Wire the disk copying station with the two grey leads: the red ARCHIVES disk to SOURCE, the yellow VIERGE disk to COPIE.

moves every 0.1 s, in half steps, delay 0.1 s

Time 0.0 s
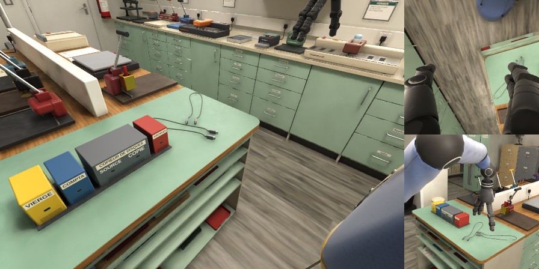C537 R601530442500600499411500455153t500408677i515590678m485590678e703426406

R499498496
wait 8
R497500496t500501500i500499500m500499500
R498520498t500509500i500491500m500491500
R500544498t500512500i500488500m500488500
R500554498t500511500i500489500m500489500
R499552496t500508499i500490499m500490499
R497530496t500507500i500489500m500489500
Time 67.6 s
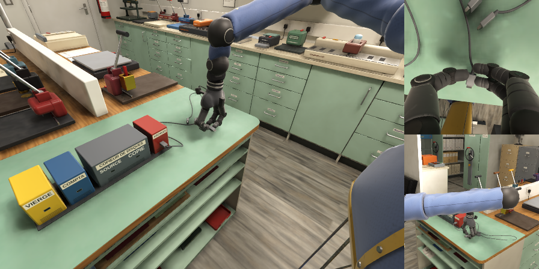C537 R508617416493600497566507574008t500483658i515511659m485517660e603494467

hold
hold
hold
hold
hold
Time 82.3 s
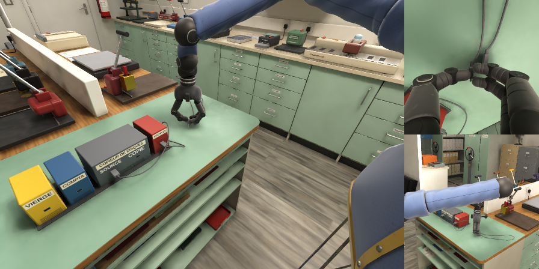C537 R486619429500600500600500498003t500486658i515511660m485512659e580489461

R502508453500520500500
R502512469500510500500t500504498i500497498
R502510484t500501500i500499500m500499500
Rt500499500i500501500m500501500
Rt500497500i500502500m500502500
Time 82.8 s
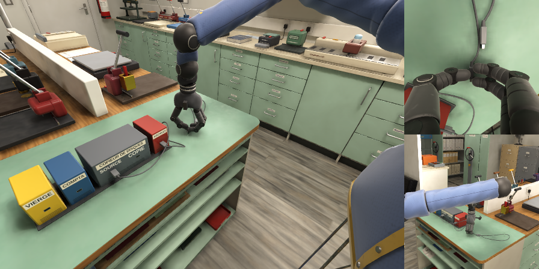C537 R486621419500600501598501482003t500486658i515512660m485512659e576490460

Rt500496500i500504500m500504500
Rt500495500i500505500m500505500
Ri500505500
Rm500503500
Rm500502501
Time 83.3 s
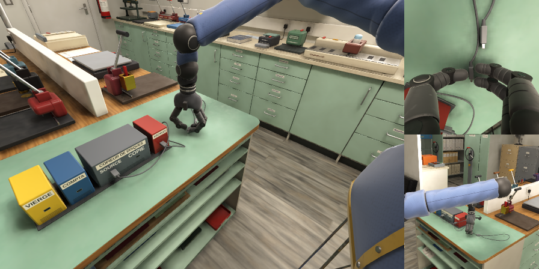C537 R486622419500600500598500483013t500481658i515516660m485516659e576490460

hold
R500494498
R502484500502500500500
R504476499506500501500t500501500
R504476497519502506500t500503499i500498499m500498499
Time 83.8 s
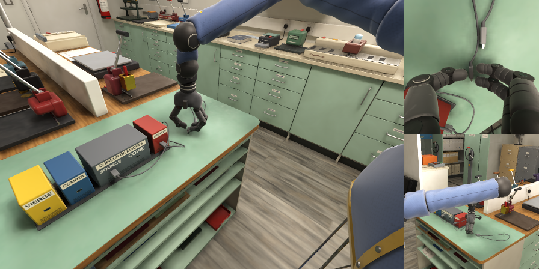C537 R486620419499600501598501483016t500480658i515518660m485518660e576489460

R505482495530502510500t500501500i500499500m500499500
R505486495534502512500t500502499i500499499m500498499
R506488497536504511500t500503499i500498499m500498499e459476481
R504488499536506511500t500504499i500497499m500497499
R506490499536506511500t500503499
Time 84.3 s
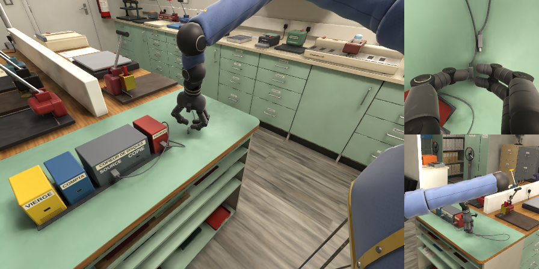C537 R487616420490596528597515482010t500484657i515516659m485516659e571484457

R508490501534506512500t500498501i500501501m500501501
R508490503532506510500e426476459
R504492501521504505500e445476467
hold
hold
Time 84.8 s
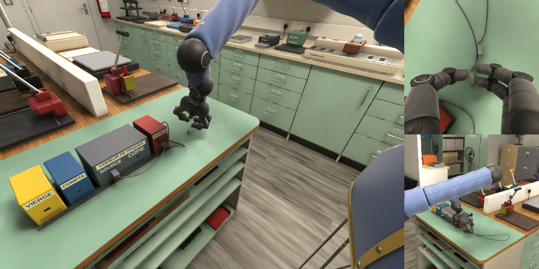C537 R488614422484585550595528483011t500483658i515516660m485516660e555478449

hold
hold
hold
hold
hold
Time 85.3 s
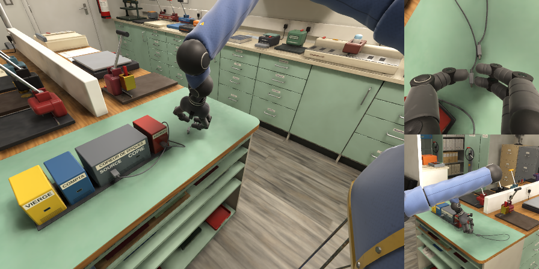C537 R488614422484585550595527483012t500483658i515517660m485516660e554477448

hold
R502508498500494502500
R502518498502490502500
R502524498502488500500
R502524498500488500500
R502518498
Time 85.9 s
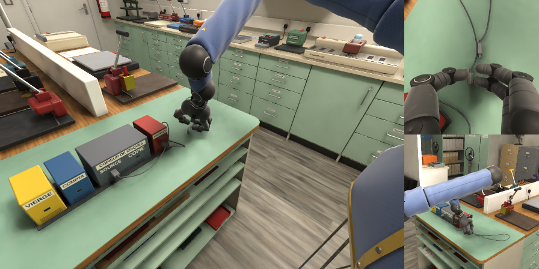C537 R488618422481585550596528489012t500483658i515517660m485516660e555480449

R502510498
R499502496500498500500
Rt500499501
hold
Rt500499502
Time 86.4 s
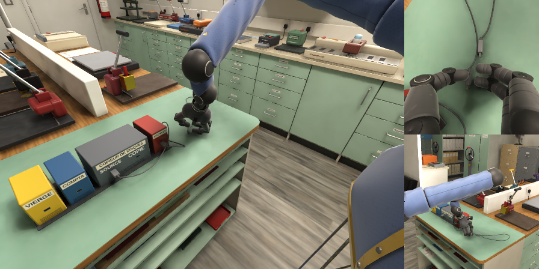C537 R488621422479585549596528493012t500483657i515517660m485516660e556483450

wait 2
R496502499t500499502
R490502499
R486502500498500498500t500498503
R488504500495500495500t500497503
R490506501488498489500t500497503
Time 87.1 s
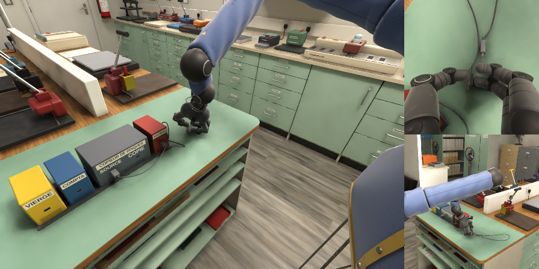C537 R487621422479585548596527492011t500483657i515517660m485516660e556483451

R492506501480498487500t500499502e535504518
R494502503474502483500t500500501
R496500501469504482500t500501499
R496500501464506485500t500502498
R496502503462508489500
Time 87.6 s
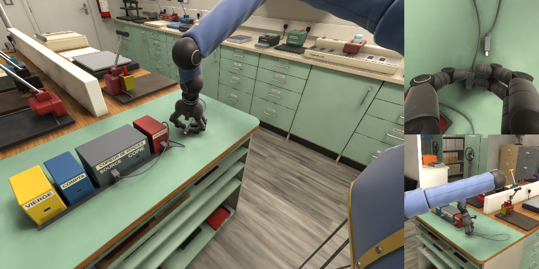C537 R485623422492595531598512488014t500480661i515517660m485516660e562484454

R498506502465508497500t500502498
R500506500471506506500
R502506502477502509500
R502506502481500509500i500496501
R502506500489500506500t500500501i500495500
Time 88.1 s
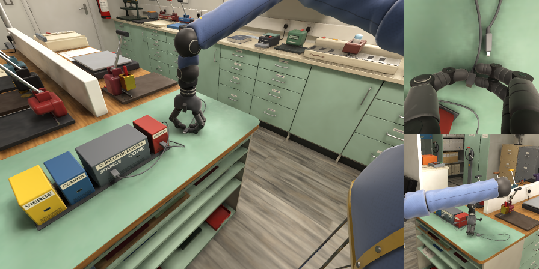C537 R484625422495600503598506480013t500482658i515517660m485517660e577490461

hold
Ri500496501
R500504498500500502500i500496501
hold
Rt500501499i500501500
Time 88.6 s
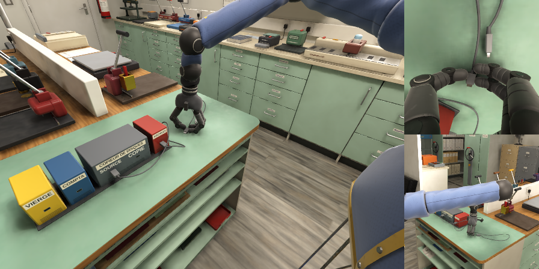C537 R484625422493600498598507480011t500481659i515512659m485517660e581492462

Rt500506497i500498499m500496499
Rt500510495i500494497m500493497
Rt500512494i500491497m500490496
hold
Rt500511494i500492497
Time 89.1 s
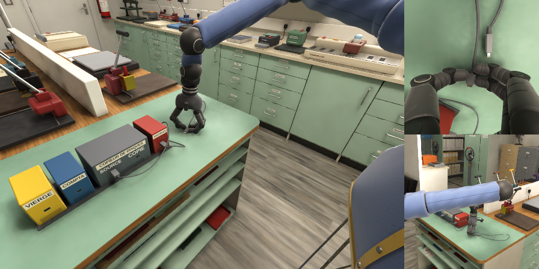C537 R484625422492600498598507480009t500483658i515512659m485517659e582492462

hold
R500502498
R500498498
R500492498
R502484498
R501474496504500499500t500512494i500491496e497480496
R501468496508500499500e487476492
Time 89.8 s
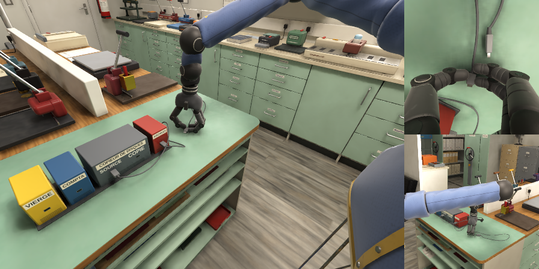C537 R484624423492600498598507480008t500483658i515512659m485517660e582492462

R499468494510500497500
R501472496510502497500
R502482498
R502492498502500500500
hold
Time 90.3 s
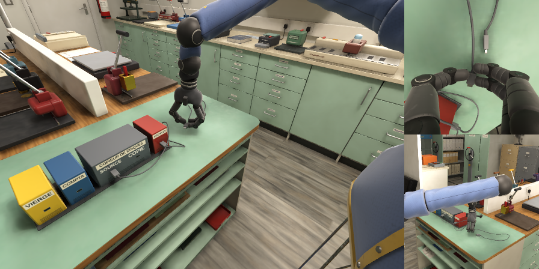C537 R484617422494600505598507480008t500484658i515512660m485517660e579486460

hold
Ri500490495m500489495
hold
hold
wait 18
R515488480500510500500
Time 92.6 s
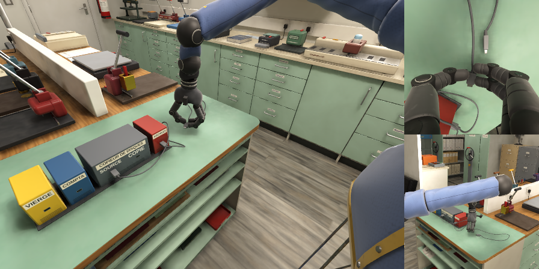C537 R484617422494600505598507480008t500484659i515511660m485517660e579486460

R529478460500522500500t500515491i500488493m500486493
R532468435500540500500t500516490i500487493
R528462420498558500500e483486492
R513466414496566501500e464484485
R499472417496568501500e451488480
